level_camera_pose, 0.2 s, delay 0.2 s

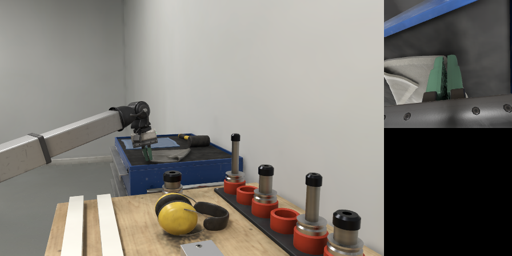R -170 283 1219, 20 98 3, -97 20 -12, 4. Camera 369, 0 14 99, 100 0 0
R458571555520598503403520488004

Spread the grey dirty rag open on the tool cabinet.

R458571554521598503403521487000
